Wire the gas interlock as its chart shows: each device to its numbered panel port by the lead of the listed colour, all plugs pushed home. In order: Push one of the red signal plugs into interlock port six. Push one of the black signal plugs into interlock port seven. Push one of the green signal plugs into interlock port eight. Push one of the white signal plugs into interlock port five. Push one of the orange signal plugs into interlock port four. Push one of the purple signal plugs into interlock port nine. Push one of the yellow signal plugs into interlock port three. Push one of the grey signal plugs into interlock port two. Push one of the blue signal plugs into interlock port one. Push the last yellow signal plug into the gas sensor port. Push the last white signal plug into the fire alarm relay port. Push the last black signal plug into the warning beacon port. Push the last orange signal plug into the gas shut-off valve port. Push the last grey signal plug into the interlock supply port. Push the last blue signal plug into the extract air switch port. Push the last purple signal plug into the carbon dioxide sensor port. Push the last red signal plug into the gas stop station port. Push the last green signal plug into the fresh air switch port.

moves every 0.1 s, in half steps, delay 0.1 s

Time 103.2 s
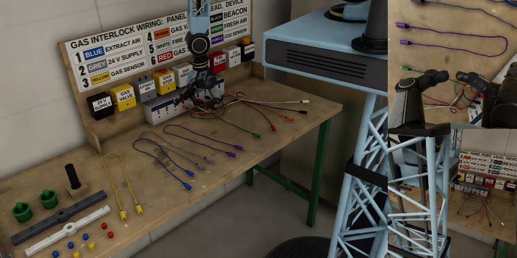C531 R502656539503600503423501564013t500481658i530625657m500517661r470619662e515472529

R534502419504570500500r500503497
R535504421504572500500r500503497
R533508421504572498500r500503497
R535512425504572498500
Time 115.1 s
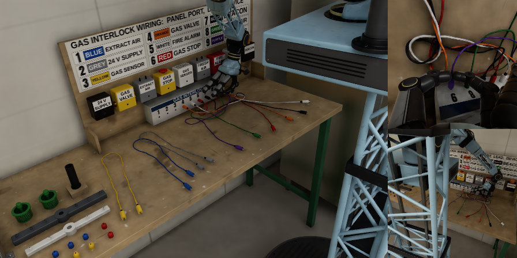C531 R527680620473595483432469433000t500486657i530626655m500510660r470626655e520538549

R496496498
R496496498
R494498501
R493498505
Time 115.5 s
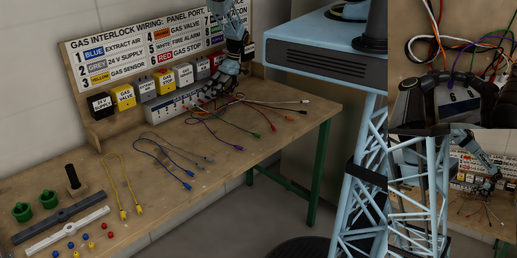C531 R526680620473595483432469433000t500486657i530626655m500510660r470626655e519537549

R491498509
R489496511
R487496512
R485496512
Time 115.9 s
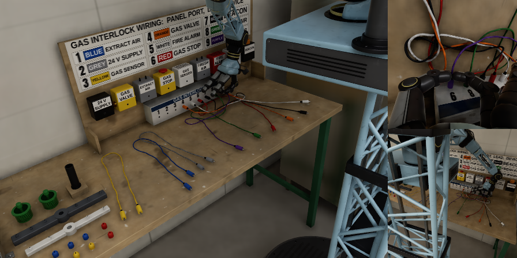C531 R526679620474595483432469433000t500486658i530626655m500509660r470626655e520538549

R489498509
hold
hold
R496498502
